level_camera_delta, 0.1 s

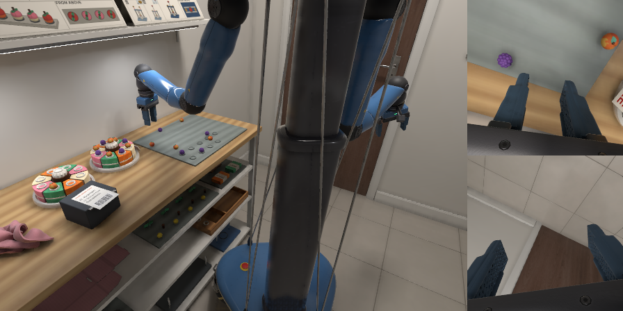R 687 508 1088, 28 93 23, -96 29 -1, 94. L -390 511 1192, -2 100 1, -37 0 -93, 38. Base. Camera 603, 0 51 86, 100 0 0

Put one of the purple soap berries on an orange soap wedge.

R500500500 L516522540500498499500 B500500500
